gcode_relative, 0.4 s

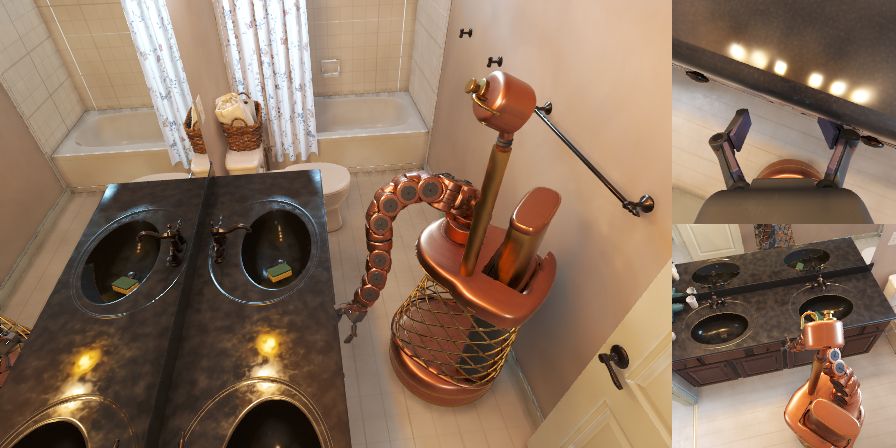R 234 560 90, 21 53 -82, 92 -38 -1, 85. Camera -331 1222 1445, 48 -56 -67, -77 -64 -2

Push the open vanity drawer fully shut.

G91 G1 X3.5 Y2.5 Z0.7 A0.0 B-0.4 C-0.1 S84.4
